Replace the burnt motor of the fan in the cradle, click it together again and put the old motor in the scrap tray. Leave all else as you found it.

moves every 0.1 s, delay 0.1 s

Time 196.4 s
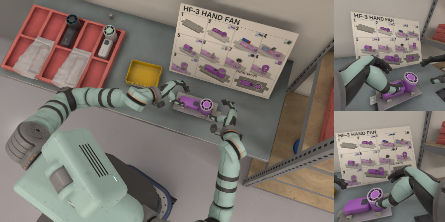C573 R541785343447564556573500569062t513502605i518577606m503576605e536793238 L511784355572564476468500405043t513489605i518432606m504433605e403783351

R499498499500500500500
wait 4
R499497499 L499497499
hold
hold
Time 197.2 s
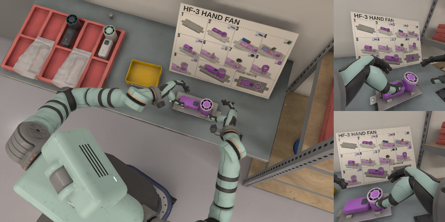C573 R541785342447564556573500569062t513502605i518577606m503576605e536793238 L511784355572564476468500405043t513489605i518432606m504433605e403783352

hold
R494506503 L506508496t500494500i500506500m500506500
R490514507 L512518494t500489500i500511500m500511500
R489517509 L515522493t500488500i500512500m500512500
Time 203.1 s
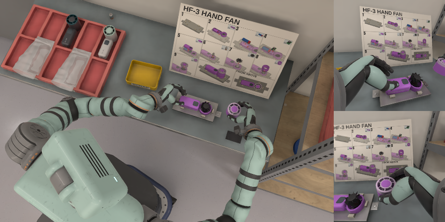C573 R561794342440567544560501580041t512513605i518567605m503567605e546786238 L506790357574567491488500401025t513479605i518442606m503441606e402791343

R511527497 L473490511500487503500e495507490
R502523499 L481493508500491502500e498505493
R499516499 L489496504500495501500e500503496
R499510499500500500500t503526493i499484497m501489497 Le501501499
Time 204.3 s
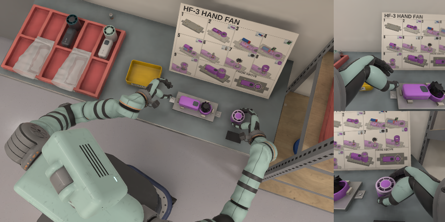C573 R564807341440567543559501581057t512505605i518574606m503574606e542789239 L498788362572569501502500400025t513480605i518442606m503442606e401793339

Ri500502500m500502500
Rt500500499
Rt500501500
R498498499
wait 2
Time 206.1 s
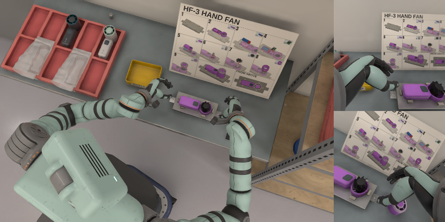C573 R546793346476596513540497592046t513510605i518570606m504569605e550779250 L498788362572569501502500400025t513480605i518442606m503442606e401793339

R472498507493494487500t500498500i500500499m500501500
R473498507493494487500i500501500m500501500
R475499507494494487500i500501500
R481502505496495491500
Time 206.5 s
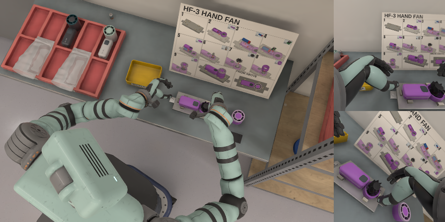C573 R535793349495600502531500595048t513509605i518570605m504570605e548777259 L497788362572569501502500400025t513480605i518442606m503442606e401793339

R488506502497497495500t500502500i500497500m500497500 L499498499
R495511500t500504500i500495500m500495500
R499513500i500495500m500495500
R499508499t500504500i500495500m500495500
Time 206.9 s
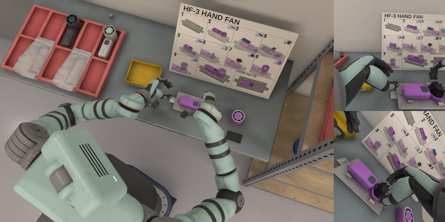C573 R532798350500600499528501596041t513512605i518566605m504566605e546778261 L497788362572569501502500400025t513480605i518442606m503442606e401793339

Rt500504500i500495500m500495500
Rt500504500i500495500m500495500
Rt500505500i500495500m500495500
Rt500500499i500495500m500495500
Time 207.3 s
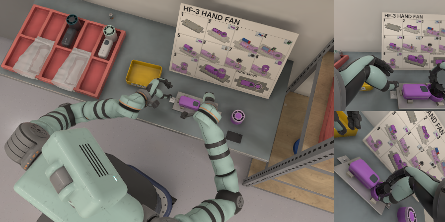C573 R532799350500600499528501596033t513515605i518561605m504561605e546778260 L497788362572569501502500400025t513480605i518442606m503442606e401793339

Rt500504499i500498499m500499499
Rt500510498i500496499m500499499
Rt501516497i500494498m500498498
Rm500496499
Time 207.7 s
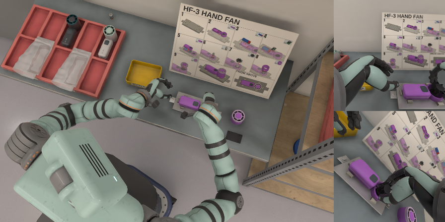C573 R532799350500600499528501596031t513516604i518560605m504560605e546778260 L497788362572569501502500400025t513480605i518442606m503442606e401793339

Ri499492499m500495499
hold
R500491499m500494499
R500481499i500491498
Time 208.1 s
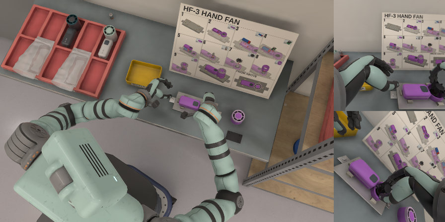C573 R532798350500600499528501596030t513517604i518560606m503560605e547778261 L497788362572569501502500400025t513480605i518442606m503442606e401793339

R503480498501501502500 L504499498501501503500
R508484496503503505500 L509499497501502506500
R515490494505505508500 L516499495501503510500
R522494492506507511500 L521499493502505513500
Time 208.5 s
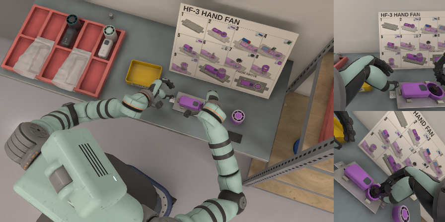C573 R536791349492600504533499595030t513517604i518559605m503560605e549776259 L501788361565576500499501400025t513480605i518442606m503442606e408792339

R525496490507507513500 L523499491502506515500e535488504
R524497490508507514500 L523499491502506516500e535483508
R523497490507508513500 L523499492502506515500e534479510
R523497490507508513500 L523499492502506515500e532477511
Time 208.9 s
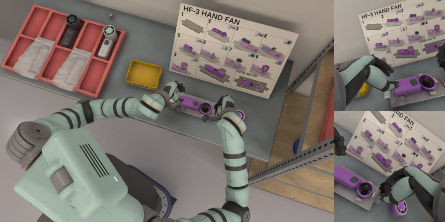C573 R546790345473595516544497590030t513517604i518559605m503560605e551778249 L512789357546589498490503401025t513480605i518442606m503442606e423786342

R524497490508508513500 L522499493502506515500e533474510
R524497491508508513500 L522499493502505515500e533475504
R523496491507508513500 L523499492502506515500
R523497490507508513500 L523500492502506515500
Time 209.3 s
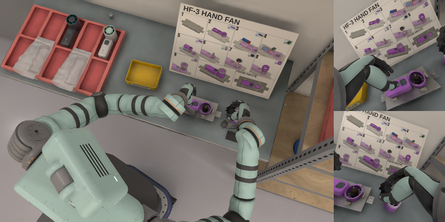C573 R557789342457585531555497583030t513517604i518559605m503560605e551781241 L522790354523597498480502402025t513480605i518442606m503442606e438775343

R522497490507507513500 L522500492502506515500
R520497491507507512500e495506493 L520501492502506514500
R516498494506506509500 L514506494501504510500e520478496
R511498496504504507500 L508510497501502505500e510484503
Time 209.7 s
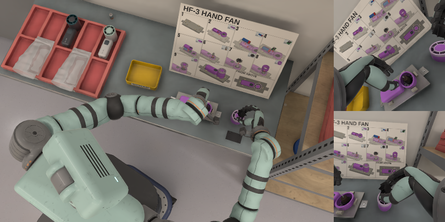C573 R566788338447572544564500577030t513517604i518559605m503560605e549783236 L530792351501600499473500404025t513480605i518442606m503442606e450765339

R504497498502502504500 L502507499e504491504
R500498499 L499502500
hold
hold
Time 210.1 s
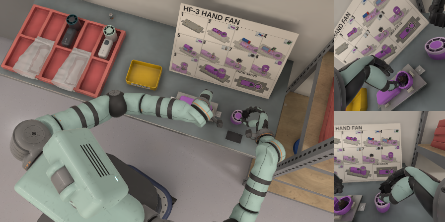C573 R568788338445569546565501576030t513517604i518559605m503560605e549783236 L531795351500600500472500404025t513480605i518442606m503442606e451763340

hold
L502507499
L504515498499500500500t500496500i500504500m500504500e504496498
L502516498t500494500i500506500m500506500e503497499
L500513499i500506500
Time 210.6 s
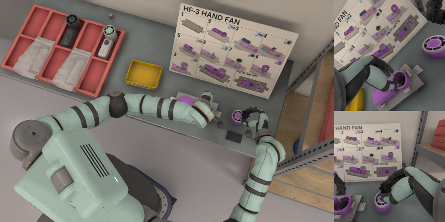C573 R568788338445569546565501576030t513517604i518559605m503560605e549783236 L533799350500600499472499404021t513478605i518444606m503444606e452762340

L499507499t500494500i500507500m500506500
Lt500495500i500507500m500506500
Lt500495500i500507500m500506500
L498498500t500497499i500504499m500501499
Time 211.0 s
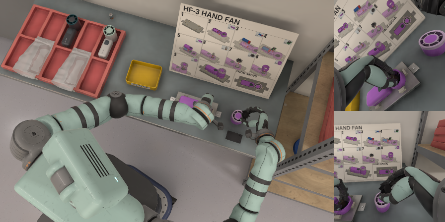C573 R568788338445569546565501576030t513517604i518559605m503560605e549783236 L533803350500600499472499404010t513473605i518450606m503450606e452763339

Lt500492497i499506497m501502498
Lt501487495i499508496m501503497
Lt501486495i499509496m501504498
hold
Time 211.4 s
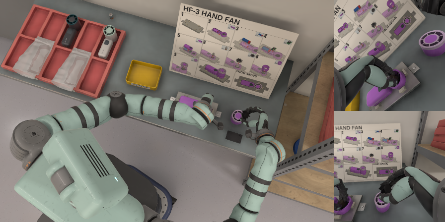C573 R568788338445569546565501576030t513517604i518559605m503560605e549783236 L533803350500600499472499404008t513472604i518451606m504450605e452763339

Lm500505498
hold
hold
hold
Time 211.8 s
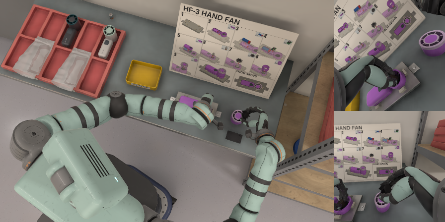C573 R568788338445569546565501576030t513517604i518559605m503560605e549783236 L533803350500600499472499404008t513471604i518451606m503450605e452763339

hold
L497486500
L497475500
L496472501
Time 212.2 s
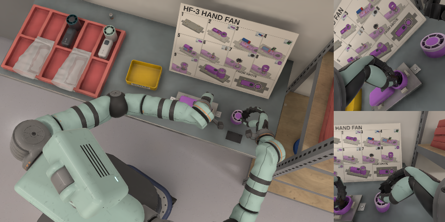C573 R568788338445569546565501576030t513517604i518559605m503560605e549783236 L533797350500600499472499404008t513471604i518451606m503450605e452762340

L493473502
L484480507501496495500e488504511
L474488513501493490500e476515517
L465495518500491488500e466523517
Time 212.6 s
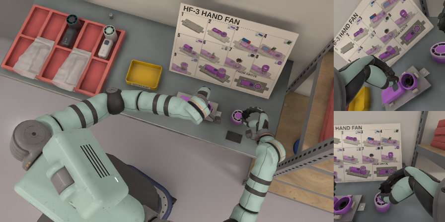C573 R568788338445569546565501576030t513517604i518559605m503560605e549783236 L527789354508600500477502403008t513471604i518451606m503450605e446765345

L459499521500490487500e459525516
L457500521500490486500e456523514
L457501521500489486500e454521512
L457501521500489487500e454517510
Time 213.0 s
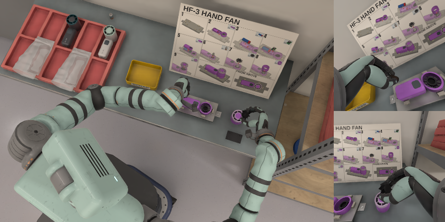C573 R568788338445569546565501576030t513517604i518559605m503560605e549783236 L509789363529596503493505400008t513471604i518451606m503450605e426776351

L458501522500489487500e452514508
L458502522500489486500e451510506
L457501521501489486500e449508504
L457501521501490486500e449505502
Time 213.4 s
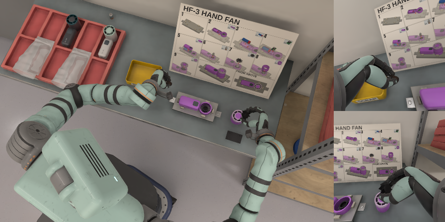C573 R568788338445569546565501576030t513517604i518559605m503560605e549783236 L491789373548587510511505401008t513471604i518451606m503450605e404781354

L458501521500490486500e450502499
L460501520500490487500e452499497
L462501519500490487500
L469500516500492489500e467503489
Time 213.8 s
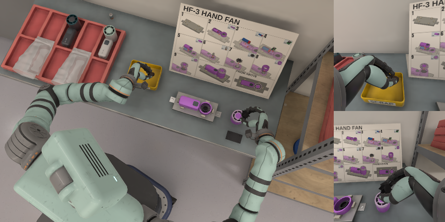C573 R568788338445569546565501576030t513517604i518559605m503560605e549783236 L474790383563575518526501404008t513471604i518451606m503450605e382781352

L478500511501494493500t502488496e480507486
L489500505501497497500e492506491
Le499502497
Rt502513498i498491498m501494498
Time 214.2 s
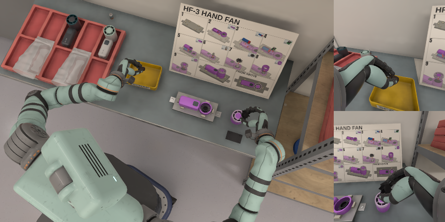C573 R568788338445569546565501576030t513517604i518559605m503560605e549783236 L468790386567571522531500405008t513472604i518451606m503450605e376783348

hold
L499498499
hold
L501506500
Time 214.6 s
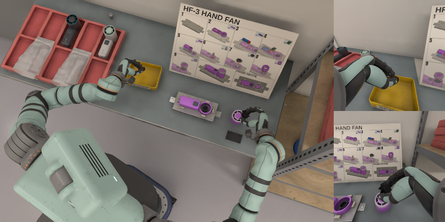C573 R568788338445569546565501576030t514516604i517559605m504559605e549783236 L468790386567571522531500405008t513472604i518451606m503450605e376783348

L504518501500499499500
Rt500514498i500492498m500495498 L506525500
L505525500e502503497
L503519500e501501500
